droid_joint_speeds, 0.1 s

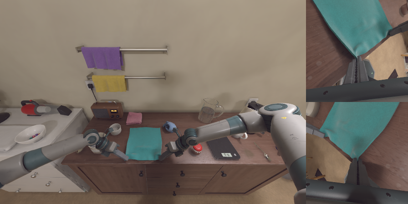R joints 85 38 -124 116 77 -24 59, 471 -53 133, -2 58 -81, 32 -76 -56, 3. L joints 42 56 -66 115 85 -58 27, 471 174 132, -2 -58 -81, -32 -77 56, 3. Torso joints 752. Base. Head 0 35. Camera 144 1 803, 82 0 -58, 0 -100 0

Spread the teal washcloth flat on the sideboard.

[-0.04, 0.03, 0.05, 0.05, -0.24, -0.04, 0.22, 0.97, 0.00, 0.00, 0.00, 0.00, 0.01, 0.00, -0.01, 0.97, 0.000, 0.000, 0.000, 0.00, 0.00, 0.00]
